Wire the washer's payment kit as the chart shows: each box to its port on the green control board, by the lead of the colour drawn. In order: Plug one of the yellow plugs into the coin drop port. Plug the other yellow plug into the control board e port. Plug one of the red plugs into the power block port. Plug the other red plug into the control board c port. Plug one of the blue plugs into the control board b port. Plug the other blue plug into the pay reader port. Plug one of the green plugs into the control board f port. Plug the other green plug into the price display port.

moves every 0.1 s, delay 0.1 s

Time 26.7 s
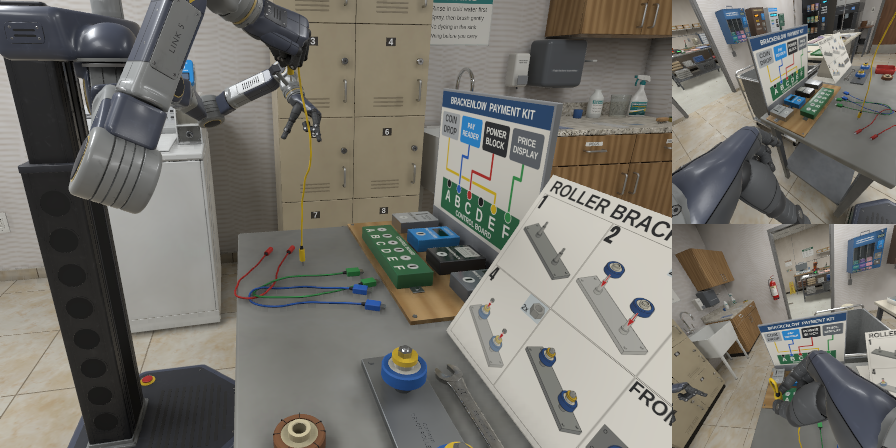C520 R480496463498564577600500502000t514536625i516558626m507544565r490543557l479542552e429530389 L477550578481588457409500541072t515512623i515394624m506456575r490460566l479461560e395536629

R498500499500501500500
hold
R499499500
hold
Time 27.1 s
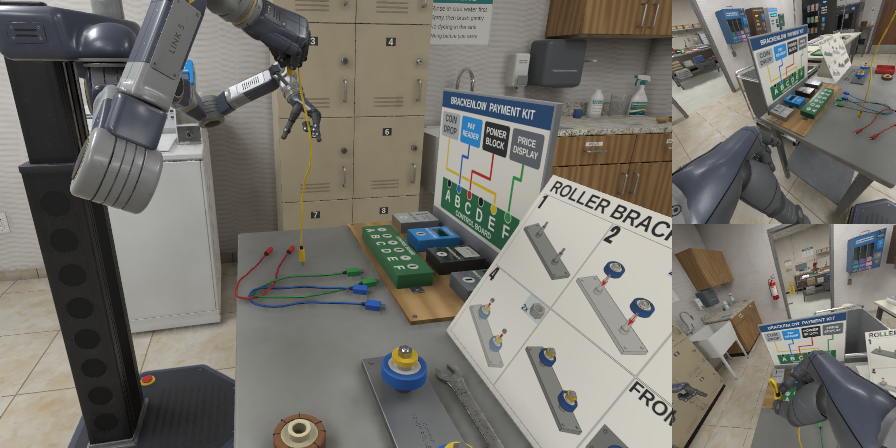C520 R480496463499564577600500502000t514536625i516558626m507544565r490543557l479542552e429530389 L477549578481588457409500540072t515512623i515394624m506456575r490460566l479461560e394536630

hold
hold
R500499502
R502498504
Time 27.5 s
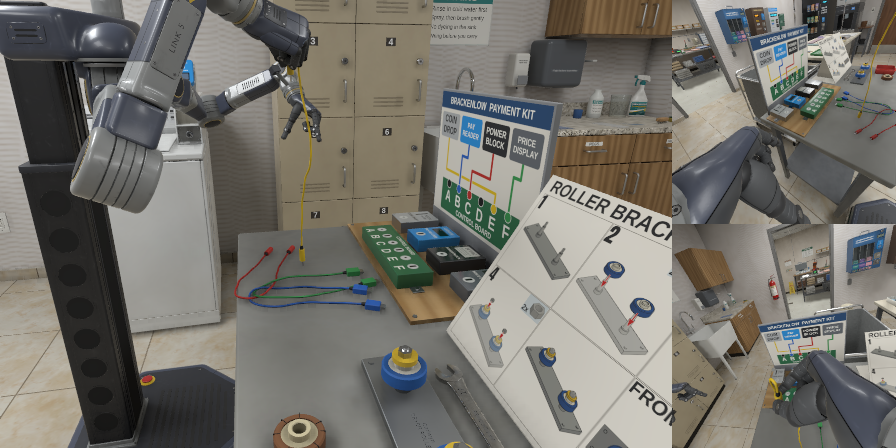C520 R480496463499564577600500502000t514536625i516558626m507544565r490543557l479542552e429530389 L477549578481588457409500540072t515512623i515394624m506456575r490460566l479461560e394536630

R506497507499499500500
R509496511
R511495514499499500500
R512495515499499499500
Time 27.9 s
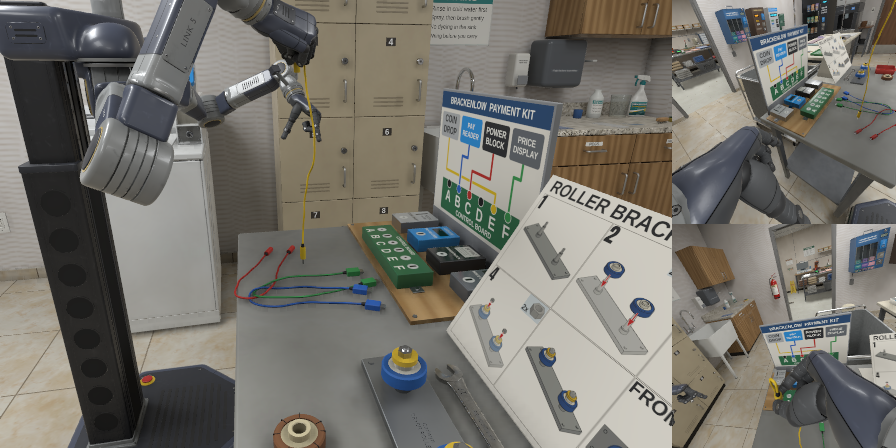C520 R483495467498565576600500503000t514536625i516558626m507544565r490543557l479542552e433528390 L477549578481588457409500540072t515512623i515394624m506456575r490460566l479461560e394536630

R513495516499499499500
R512496516
R510500517499500500500
R507503517499500500500
